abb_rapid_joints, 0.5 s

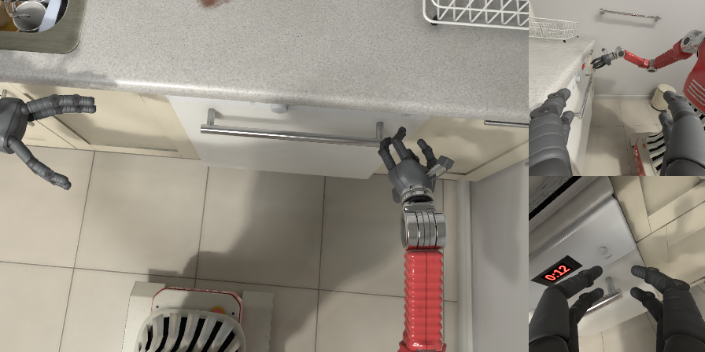R joints 16 48 10 108 42 -53 129, 635 -490 754, 86 0 -51, -26 -86 -43, 39, tips 19 -27 146, 18 28 146, -18 28 146, -18 -28 146. L joints 56 35 -14 98 -62 90 -135, 527 143 937, -12 -96 -27, -99 11 6, 126, tips 18 74 147, 18 -74 147, -18 -74 147, -18 74 147. Torso joints 238. Camera 318 -213 1694, 23 2 -97, 9 -100 0
T_ROB_R: MoveAbsJ [16.1,47.7,9.5,108.3,42.3,-53.5,129.5], vmax, fine, tool0;
T_ROB_R: g_MoveTo 39.3;
T_ROB_R: Set_thumb [19.0,-27.3,146.1];
T_ROB_R: Set_index [18.4,28.0,145.9];
T_ROB_R: Set_middle [-18.4,28.0,146.5];
T_ROB_R: Set_ring [-18.4,-28.2,146.1];
T_ROB_L: MoveAbsJ [55.7,35.2,-13.6,98.2,-62.5,89.8,-134.6], vmax, fine, tool0;
T_ROB_L: g_MoveTo 126.1;
T_ROB_L: Set_thumb [18.4,74.0,146.6];
T_ROB_L: Set_index [18.4,-74.1,146.5];
T_ROB_L: Set_middle [-18.4,-74.1,146.5];
T_ROB_L: Set_ring [-18.4,74.1,146.5];
Set_torso [238.4];

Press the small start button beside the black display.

T_ROB_R: MoveAbsJ [18.4,48.1,8.1,104.8,43.7,-52.4,127.4], vmax, fine, tool0;
T_ROB_R: Set_thumb [18.9,-27.3,146.1];
T_ROB_R: Set_index [18.4,28.1,145.9];
T_ROB_R: Set_middle [-18.4,27.8,146.4];
T_ROB_R: Set_ring [-18.4,-29.0,146.3];
